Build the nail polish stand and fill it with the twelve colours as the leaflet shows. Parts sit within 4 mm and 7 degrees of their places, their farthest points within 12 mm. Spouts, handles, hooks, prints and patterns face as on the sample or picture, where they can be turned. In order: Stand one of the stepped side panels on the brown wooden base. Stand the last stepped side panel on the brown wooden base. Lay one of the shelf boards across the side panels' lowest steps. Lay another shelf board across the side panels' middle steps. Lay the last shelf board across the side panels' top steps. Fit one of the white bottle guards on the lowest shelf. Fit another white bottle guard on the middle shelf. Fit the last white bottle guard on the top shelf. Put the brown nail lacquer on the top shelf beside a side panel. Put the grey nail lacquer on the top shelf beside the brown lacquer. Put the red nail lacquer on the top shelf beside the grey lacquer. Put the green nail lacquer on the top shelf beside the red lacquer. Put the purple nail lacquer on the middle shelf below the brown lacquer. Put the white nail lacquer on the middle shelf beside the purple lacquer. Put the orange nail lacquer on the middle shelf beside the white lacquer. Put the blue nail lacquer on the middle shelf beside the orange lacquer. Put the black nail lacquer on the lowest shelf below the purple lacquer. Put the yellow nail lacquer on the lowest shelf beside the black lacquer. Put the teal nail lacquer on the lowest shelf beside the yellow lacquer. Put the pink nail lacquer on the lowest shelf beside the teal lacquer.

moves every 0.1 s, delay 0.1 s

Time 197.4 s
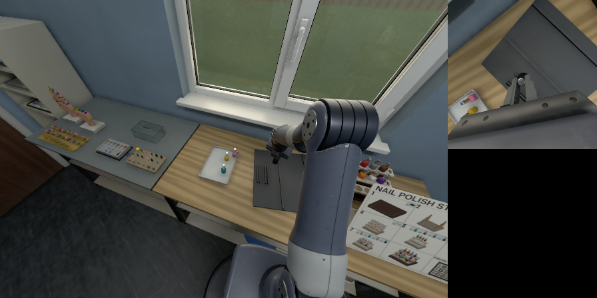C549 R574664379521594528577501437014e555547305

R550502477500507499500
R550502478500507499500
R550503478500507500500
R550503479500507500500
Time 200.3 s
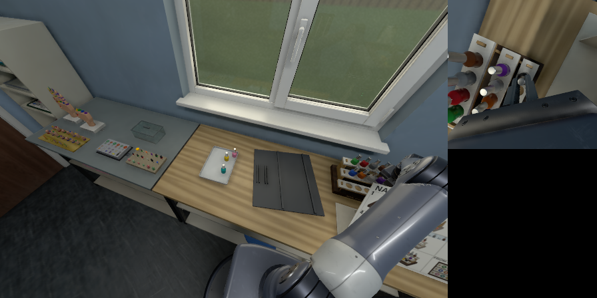C549 R692673343532594513534501406014e613576292

R499510499
R499505499
R499501499500500500514
hold
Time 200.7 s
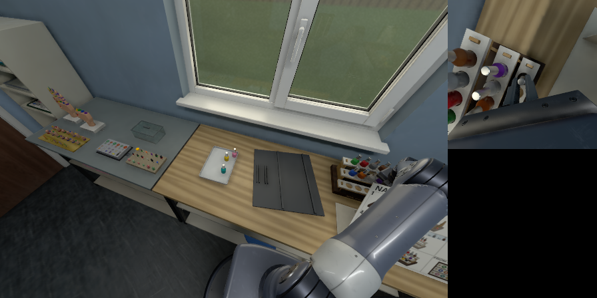C549 R692677343533594513534501406014e614578293

hold
hold
R499497499
R499489499
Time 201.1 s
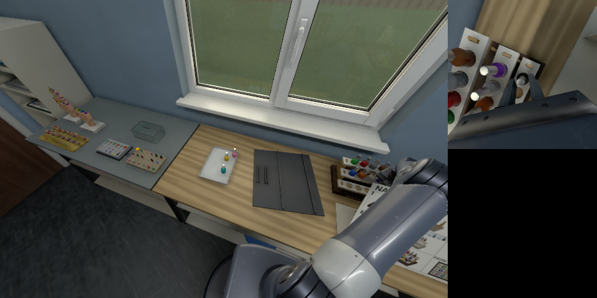C549 R692678343532594513534501406028e614578293

R498479500
R490474503
R478475506499499501500
R464482511499497502500
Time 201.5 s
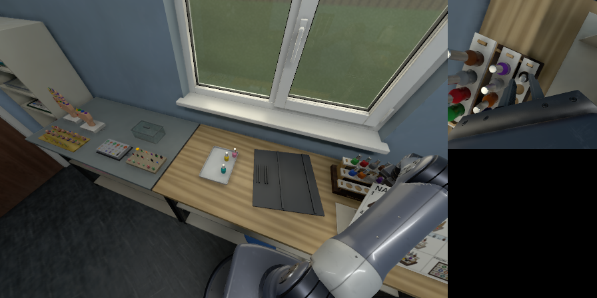C549 R689669344532594513534501406028e610570292

R454490515499497503500
R449497516499497503500
R448501517499497502500
R447503517499496503500
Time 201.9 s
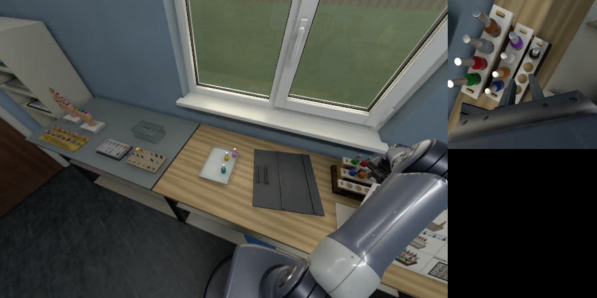C549 R669666350528595513539501408028e600562296

R448503517499496503500
R448503516499497503500
R448503516499497503500
R448504516499496503500
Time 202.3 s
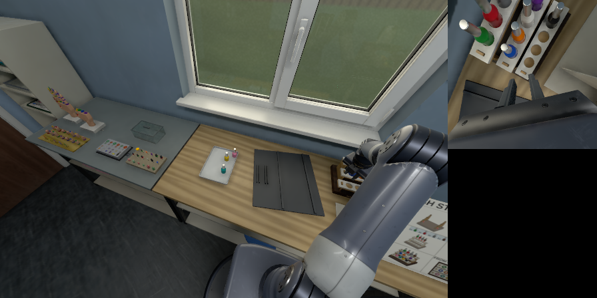C549 R649667357524596512543501410028e592558299

R448504517499496503500
R448504517499496503500
R448503516499497503500
R449503516498497502500
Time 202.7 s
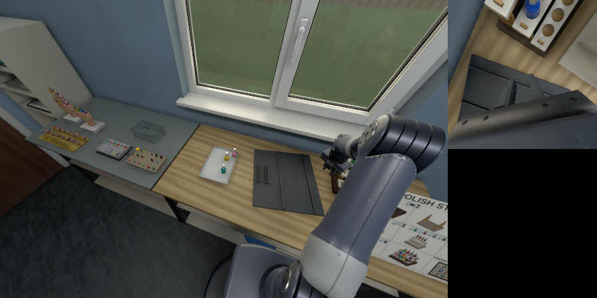C549 R626669364520597512548501412028e583555303

R448503516498496502500
R449504516499496503500
R448504516499497503500
R449504516499497503500
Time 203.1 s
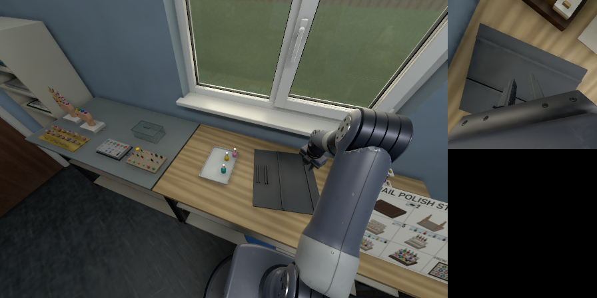C549 R604671371516598510552500415028e572555308

R449503517499496503500
R449503517499496503500
R448503516499497503500
R449504516499497503500
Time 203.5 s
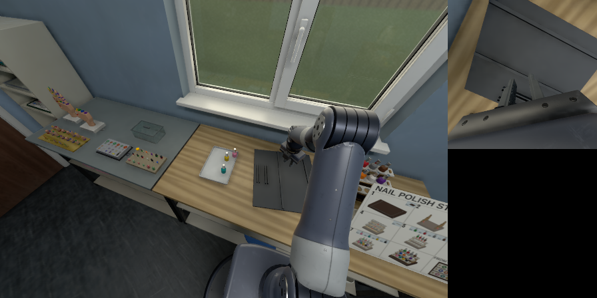C549 R578673380512599509557500418028e559557314

R449503516498496502500
R449503516498496502500
R449503516499497503500
R450503516499497503500
